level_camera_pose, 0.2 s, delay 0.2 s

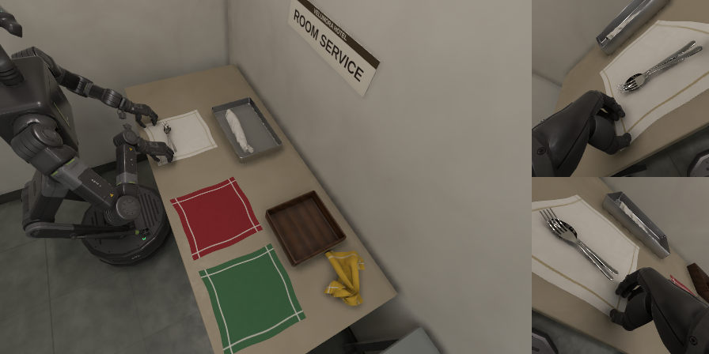R -414 1060 808, 2 100 1, 89 -2 45, 30, tips 15 25 124, 21 68 125, 4 71 125, -13 68 122, -28 70 109. L -531 1060 1024, 2 100 1, -89 3 -45, 32, tips 15 -23 124, 21 -70 125, 4 -71 125, -13 -68 122, -28 -70 110. Base. Camera 1875, 7 82 56, 100 -8 0
R396765452502600501589498545030t500500500i500500500m500500500r500500500l500500500 L367765506502600501411503455032t500500500i500500500m500500500r500500500l500500500 B500500500

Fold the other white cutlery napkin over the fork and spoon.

R397766452502600501589497545031t500498501i500501500m500498500r500502500l500502500 L367766506503600501411503455021t500499501i500500501m500501500r500498500l500499500
